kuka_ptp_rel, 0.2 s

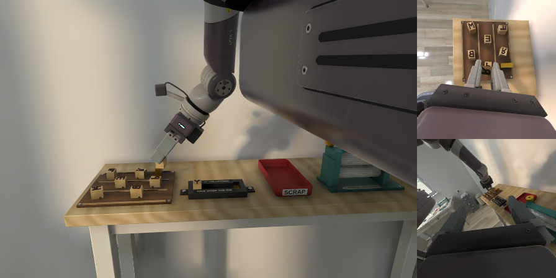R joints 56 23 84 75 -119 -85 -163, 289 -180 1045, 45 89 -7, 83 -45 -33, 94. L joints -3 48 51 61 103 -39 146, 492 302 896, 16 60 -78, 96 -28 -1, 25. Torso joints 844. Base. Camera -119 276 1119, 95 -14 -29, -15 -99 -1

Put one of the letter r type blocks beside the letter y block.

R: PTP_REL {A1 0.05, A2 -0.03, A3 0.03, A4 0.03, A5 -0.05, A6 0.01, A7 -0.04}
L: PTP_REL {A1 -6.30, A2 1.62, A3 -2.08, A4 0.05, A5 8.79, A6 -3.88, A7 1.17}
L: GRIP(0.0)
